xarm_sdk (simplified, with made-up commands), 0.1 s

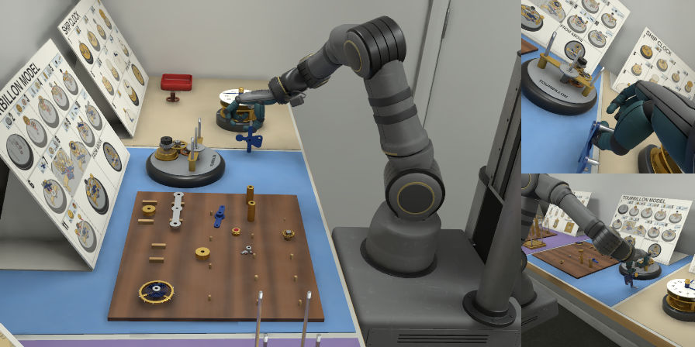R 373 -310 915, 33 14 -93, 93 -22 29, 8, tips 15 25 89, 15 54 91, 5 37 63. Base. Camera 426 936 1477, -8 -88 -47, -100 6 6
arm.set_servo_cartesian([373.2, -309.7, 915.3, 162.5, -11.7, 80.4])
arm.set_gripper_position(85)
arm.move_thumb(14.8, 24.8, 89.2)
arm.move_index(14.6, 54.3, 91.4)
arm.move_middle(5.5, 36.6, 62.7)
base.move(0.0, 0.0, 0.0)

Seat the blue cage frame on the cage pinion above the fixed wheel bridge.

arm.set_servo_cartesian([373.1, -309.9, 915.4, 162.6, -11.7, 80.4])
arm.set_gripper_position(82)
arm.move_thumb(14.8, 25.1, 88.9)
arm.move_index(13.8, 54.5, 91.6)
arm.move_middle(5.5, 36.6, 62.9)
base.move(0.0, -0.1, 0.0)
